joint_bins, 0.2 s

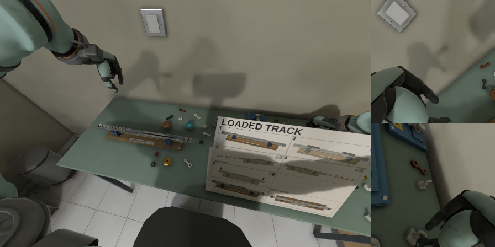R joints 68 74 -81 59 138 -37 -48, 619 -489 36, 12 -16 -98, 84 55 1, 7, tips 13 25 104, 13 52 106, 6 37 62. L joints 69 87 -20 129 125 -122 106, 433 278 337, 0 0 -100, -99 -12 0, 14, tips 13 -21 104, 13 -58 105, 6 -37 62. Torso joints 204. Base. Head 11 41. Camera 165 16 539, 61 15 -78, 20 -98 -4

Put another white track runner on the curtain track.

125 125 131 124 129 128 124 4 128 129 128 129 126 128 128 128 128 128 128 128 128 128 128 128 43 128 128 128 128 128 128 128 128 128 128 128 128 128 128 128
